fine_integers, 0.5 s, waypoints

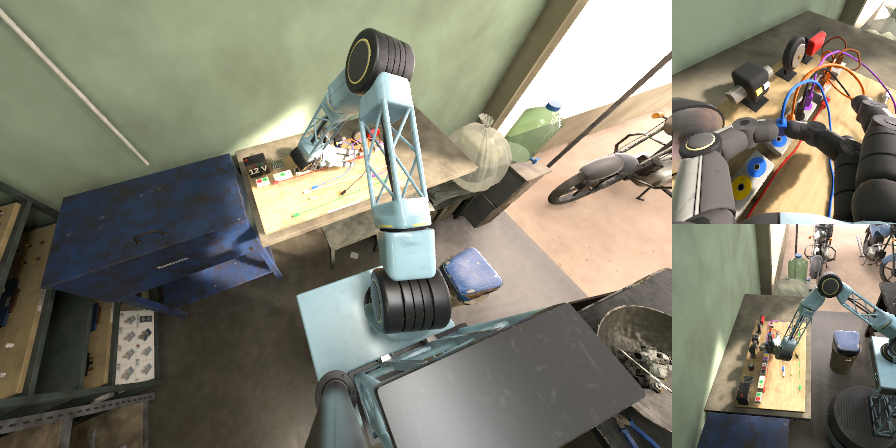R 829 -118 82, 51 -70 -50, -79 -61 5, 5, tips 0 -19 156, 30 92 177, 0 10 160, -30 92 177. Camera 4 181 849, 48 -17 -86, -33 -94 0
82899,-11757,8225,21440,-10193,12000,529,0,-1854,15634,3034,9185,17725,0,1006,15999,-3034,9191,17746

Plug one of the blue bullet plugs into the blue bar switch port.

83003,-11630,7463,21449,-10197,12004,0,0,-1098,15327,3034,9358,17705,0,-447,15143,-3034,9249,17709
